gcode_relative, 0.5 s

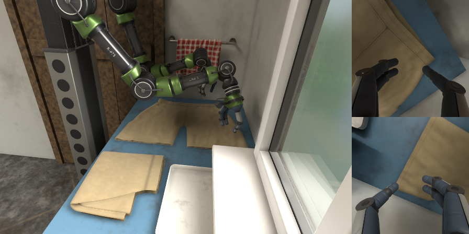R 670 -167 119, 0 0 -100, -57 82 0, 49, tips 0 -34 146, 12 33 147, -12 33 147. L 565 212 121, 1 10 -99, 71 71 8, 50, tips 0 34 145, 12 -33 147, -12 -33 147. Base. Camera 546 -990 597, -12 87 -48, 99 15 2

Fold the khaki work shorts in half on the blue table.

T1 G91 G1 X18.3 Y4.4 Z-14.0 A0.0 B0.0 C0.0 S49.9
T2 G91 G1 X13.5 Y11.6 Z-14.3 A-1.4 B0.2 C-1.1 S49.8
